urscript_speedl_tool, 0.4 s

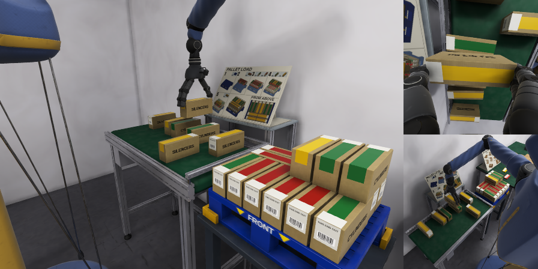R -31 168 1121, 1 100 1, -75 1 -66, 152, tips 0 -96 173, 15 96 174, -15 96 174. Base. Camera 372, -1 30 96, 100 2 0

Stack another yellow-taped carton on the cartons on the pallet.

speedl(in_tool([0.276, 0.044, -0.036, 0.00, 0.00, 0.00]), a=5)
rq_move(0)
set_thumb([0.000, 0.000, 0.000])
set_index([0.000, 0.000, 0.000])
set_middle([0.000, 0.000, 0.000])
set_base([0.000, 0.000, 0.000])
